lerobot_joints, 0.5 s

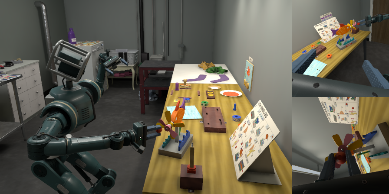R joints -68 99 64 109 19 10 -13, 557 -287 183, 80 60 -4, -8 4 -100, 26. L joints -19 70 92 126 -47 83 -28, 253 327 341, 69 -67 -27, -71 -55 -44, 110. Torso joints 246. Base. Camera 642 -1354 709, -12 94 -32, 99 12 -3
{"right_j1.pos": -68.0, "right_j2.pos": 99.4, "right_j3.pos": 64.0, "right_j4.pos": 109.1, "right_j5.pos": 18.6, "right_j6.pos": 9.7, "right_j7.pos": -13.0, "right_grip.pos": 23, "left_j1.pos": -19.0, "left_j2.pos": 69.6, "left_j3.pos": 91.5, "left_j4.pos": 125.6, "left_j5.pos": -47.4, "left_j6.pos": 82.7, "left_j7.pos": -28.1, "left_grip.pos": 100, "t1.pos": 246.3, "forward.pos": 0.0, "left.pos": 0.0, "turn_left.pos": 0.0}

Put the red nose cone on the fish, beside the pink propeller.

{"right_j1.pos": -67.5, "right_j2.pos": 101.2, "right_j3.pos": 62.5, "right_j4.pos": 108.3, "right_j5.pos": 26.6, "right_j6.pos": 9.3, "right_j7.pos": -20.6, "right_grip.pos": 0, "left_j1.pos": -19.0, "left_j2.pos": 69.6, "left_j3.pos": 91.5, "left_j4.pos": 125.6, "left_j5.pos": -47.4, "left_j6.pos": 82.7, "left_j7.pos": -28.1, "left_grip.pos": 100, "t1.pos": 246.2, "forward.pos": 0.2, "left.pos": 0.2, "turn_left.pos": 0.0}
